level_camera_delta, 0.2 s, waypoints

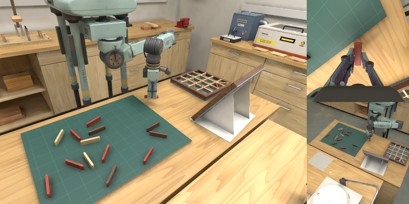R 13 484 812, 0 100 0, -3 0 100, 19. Base. Camera 548, 2 55 84, 100 -4 0

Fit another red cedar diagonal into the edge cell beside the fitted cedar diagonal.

R495498496500518500490 B500500500
